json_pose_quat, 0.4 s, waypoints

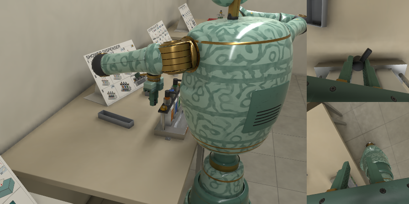R 355 -335 270, 1 0 -100, -86 -51 -1, 37. L 394 119 95, 0 0 -100, 45 -89 0, 23. Base. Camera -695 759 730, 77 -45 -45, -50 -86 0
{"right": {"position": [0.355, -0.335, 0.270], "rotation": [0.004, -0.868, 0.497, -0.005], "gripper": 0.037}, "left": {"position": [0.394, 0.119, 0.095], "rotation": [0.002, 0.973, 0.231, 0.000], "gripper": 0.023}, "base": [0.000, 0.000, 0.000]}

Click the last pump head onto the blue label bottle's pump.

{"left": {"position": [0.392, 0.117, 0.131], "rotation": [0.003, 0.999, -0.041, 0.001], "gripper": 0.000}}
